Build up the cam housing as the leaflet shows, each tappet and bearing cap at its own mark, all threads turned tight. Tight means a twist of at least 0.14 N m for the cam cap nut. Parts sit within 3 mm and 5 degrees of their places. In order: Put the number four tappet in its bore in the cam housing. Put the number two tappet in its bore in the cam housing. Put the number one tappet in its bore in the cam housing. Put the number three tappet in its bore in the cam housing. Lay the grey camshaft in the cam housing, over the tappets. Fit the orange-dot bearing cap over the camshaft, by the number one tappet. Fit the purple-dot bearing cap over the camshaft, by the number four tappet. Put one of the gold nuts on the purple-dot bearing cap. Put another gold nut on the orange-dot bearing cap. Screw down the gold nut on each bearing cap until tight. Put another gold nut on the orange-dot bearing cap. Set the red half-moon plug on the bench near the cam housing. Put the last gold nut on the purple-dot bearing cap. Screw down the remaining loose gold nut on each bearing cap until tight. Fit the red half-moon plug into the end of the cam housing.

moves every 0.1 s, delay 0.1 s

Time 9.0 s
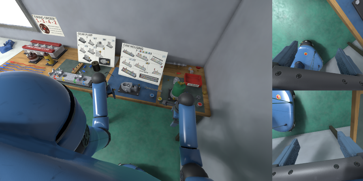C550 R557680338496600506523495597094e552641257 L445680376503600506594495535094e453648297

hold
L507499501502501499500
L517498503504503497500
L531496506507506495500
L546495509511508493497
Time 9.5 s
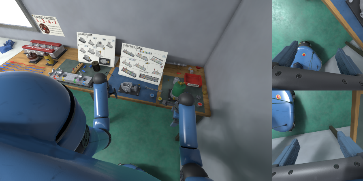C550 R557680338496600506523495597094e552641257 L453679377508599512595489530094e455649296

L557493511514509491500
L564492511515510489485
L567491512516510489500
L568491512516510489473
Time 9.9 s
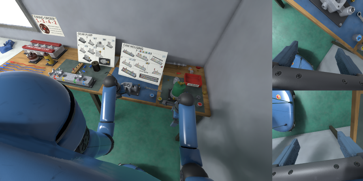C550 R557680338496600506523495597094e552641257 L480676382525592531595471511080e458650290

L567492512517510489500
L567493513517509490490
L565496514517508492500
L561500516518506496500
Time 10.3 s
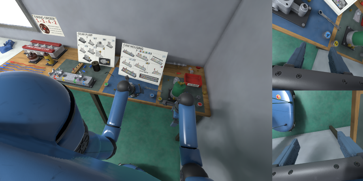C550 R557680338496600506523495597094e552641257 L510673388542577547590458489057e462650287

L551506516518504502500
L538511515517503509500
L524514513515501516500
L513514510513500522500
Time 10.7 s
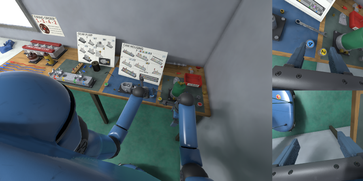C550 R557680338496600506523495597094e552641257 L528678394536569564593474476057e467650288

L506513508510499521500
L503511507507499515500
L502512507504500508500
L501515507502500503500
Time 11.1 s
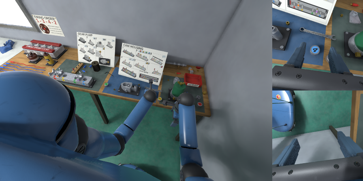C550 R557680338496600506523495597094e552641257 L530683397519567572597499475057e471649291

L501511505
L500505502
hold
hold
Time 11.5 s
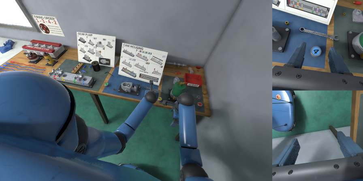C550 R557680338496600506523495597094e552641257 L530687399519567572597500475057e472648292

L500500499500500500497
L500505501499500500497
L501511503
L503517507
L503522509
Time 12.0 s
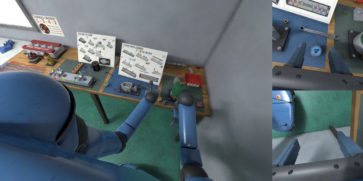C550 R557680338496600506523495597094e552641257 L531690400519567572597500475054e473648294

L503521508500500500496
L502519507
L502514506
L501510504500500501500
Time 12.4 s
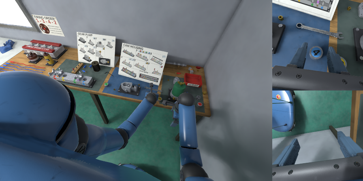C550 R557680338496600506523495597094e552641257 L532699403518567572597500475050e475646297

L500504502
L500501500500500500460
L500500499500500500460
L500500499500500499463
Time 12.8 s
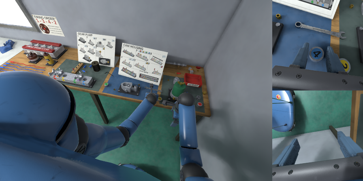C550 R557680338496600506523495597094e552641257 L532701404518567572597501475036e476645298

hold
hold
R497498499502502501500 L500495500
R493496499503504503500 L500488500
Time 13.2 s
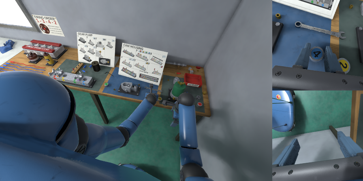C550 R557680338496600506523495597094e552641256 L532701404519567572597500475036e476646298

R488494498505505506500 L499481500
R484493498507507507496 L497476499500499499500
R484492497507508507500 L489473496500496496500
R485492498506508507488 L480471493500494494500
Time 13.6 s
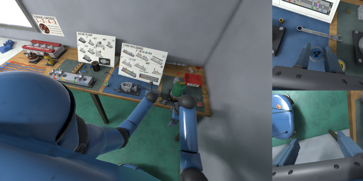C550 R551677337489598516533489594094e551644251 L531692404519567572597498476036e473647295

R486493498505507506500 L468473490500491495500
R487494498504506505494 L458476488498489496500
R489494498504506505500 L452481485497489497500
R491495498504505505494 L450485484497489498500
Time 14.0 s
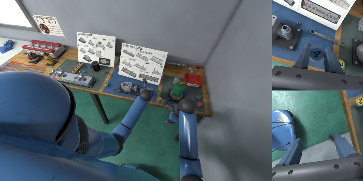C550 R545674336482595524544485589076e550646247 L515681399514568572599490490036e466650287

R492495499503504504500 L450488483496488500500
R492496499502504504495 L449490482495487501500
R492496499502505504500 L449491482495487501500
R492496499503504503495 L449492482495487501500
